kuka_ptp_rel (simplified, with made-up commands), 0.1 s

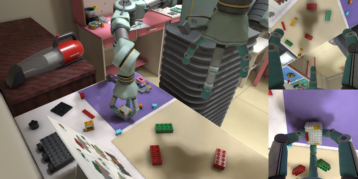R joints 85 -3 -102 61 -117 93 52, 552 64 32, 0 -1 -100, -96 27 -1, 40, tips 0 -28 148, 25 17 148, -22 13 146. L joints 121 53 -100 96 -116 128 -92, 471 324 321, 0 0 -100, 0 -100 0, 142, tips 0 82 147, 71 -41 147, -71 -41 147. Torso joints 304. Base. Camera 860 542 577, -47 -64 -61, -82 57 2

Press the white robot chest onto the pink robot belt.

R: GRIP(22.7)
R: SET_thumb({thumb_x 0.0, thumb_y 6.7, thumb_z -3.2})
R: SET_index({index_x -8.7, index_y -5.6, index_z -4.6})
R: SET_middle({middle_x 8.7, middle_y -4.6, middle_z -4.1})
